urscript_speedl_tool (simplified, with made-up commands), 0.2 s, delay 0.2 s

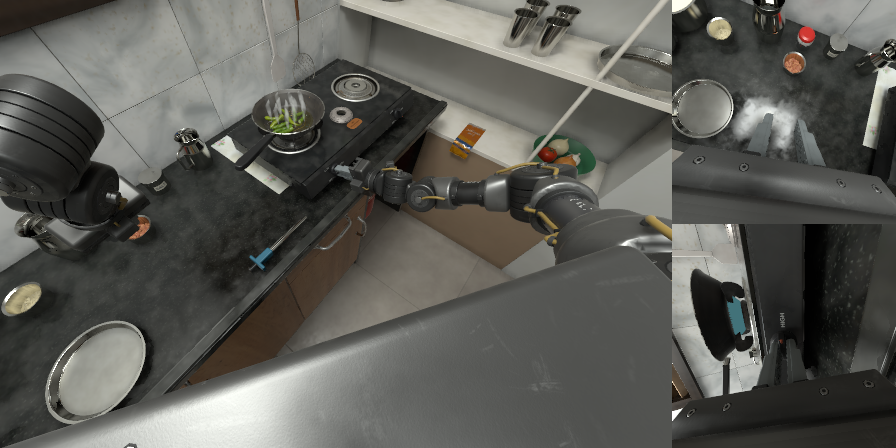R 14 617 583, -73 33 60, 36 93 -8, 9. L -386 405 245, -42 86 27, 54 0 84, 31. Base. Head -17 58. Camera 681, 0 85 53, 100 0 0

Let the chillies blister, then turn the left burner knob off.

right: speedl(in_tool([0.000, 0.000, 0.000, 0.00, 0.00, 0.00]), a=5)
right: rq_move(240)
left: speedl(in_tool([0.000, 0.000, 0.000, 0.00, 0.00, 0.00]), a=5)
left: rq_move(183)
set_base([0.000, 0.000, 0.00])
set_head([0.00, 0.00])
